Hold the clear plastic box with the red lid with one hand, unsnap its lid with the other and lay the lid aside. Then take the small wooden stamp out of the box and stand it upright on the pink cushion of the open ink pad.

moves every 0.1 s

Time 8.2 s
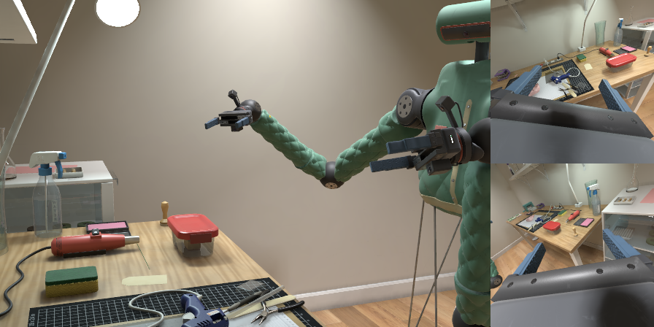C509 R480535692456519412411506546110e594594795 L564535491401514491498542591110e642640543

R501498499 L501499499
R500500492501499500500 L495500504501502500500
R498503480502496500500 L485502510501506499500
R496507466503493501500 L473504518502510497500
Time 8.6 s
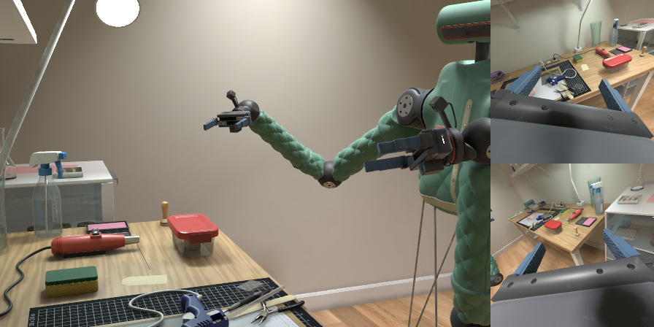C509 R479536689458520412410505544110e591594794 L561535493401515495502541591110e641639544

R494510456505491501500 L464505523503512496500
R493511449506490500500 L458505527503514495500
R493510448505490500500e461502468 L458505528502515495500
R493511447505490501500e461506462 L458505529501515495500
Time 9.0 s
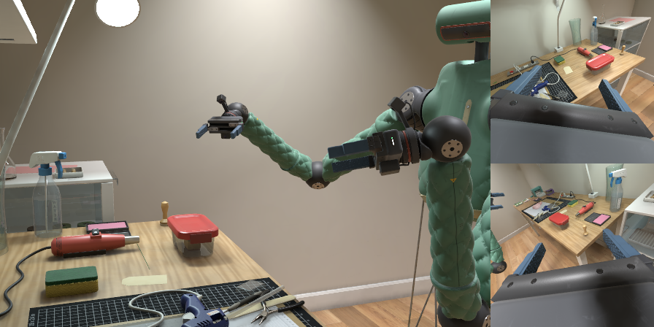C509 R476542666472527408405502530110e577592784 L541538505404523517525537590110e633635543

R493511447505490501500e462505460 L459506528501514494500
R493510448505490501500e463503459 L459505528501514494500
R493511449506490500500e465502458 L459506528500513494500
R493512448506490500500 L458507528500513494500
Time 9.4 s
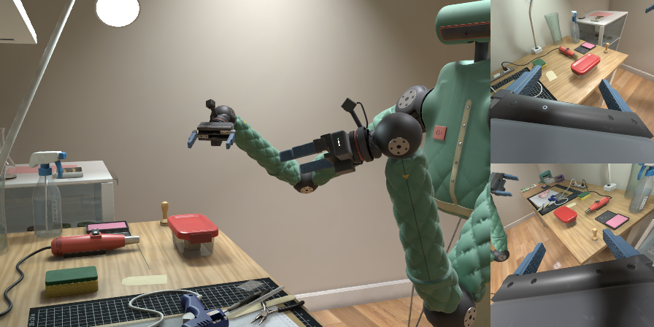C509 R472548644486534407401500515110e563594768 L523541517412531535545533583110e624630543

R493512448506490501500 L458508527499513493500
R493513448505490501500 L459510525499514492500
R493513448505490501500 L459511525498514491500
R493515449506490500500 L460514524498514490500
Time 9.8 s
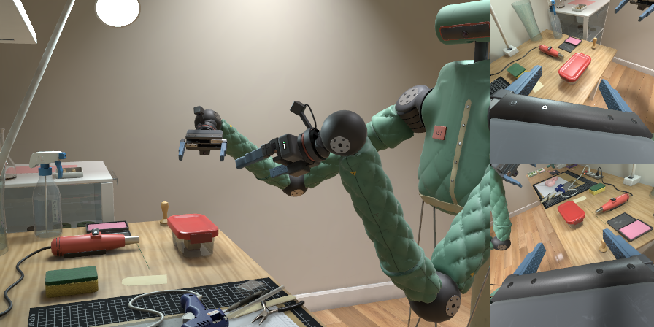C509 R468554622499541409400498500110e550593750 L505547528425542551564528571110e614622541

R493515451506490500500 L462516522497513490500
R494516451505490501500e477497449 L464518519497513490500e482476481
R494518450505490501500e479496447 L466520517497514489500e486474473
R493521451506490501500e480494448 L470524512498513489500e488473470
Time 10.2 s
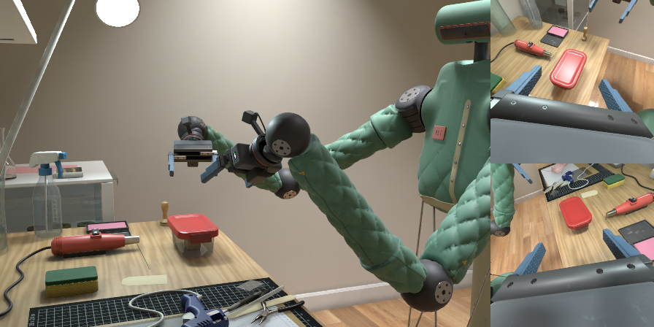C509 R465562601513548413401498485110e541591731 L489556536445555563581518556110e606612534

R493523454506490501500e482492449 L474526509498513489500e491471467
R494526457506490501500 L477527506497512489500e491468465
R495527458505490500500 L478526504497512488500e487465472
R495524464504492500500 L481523504498510490500e486468479
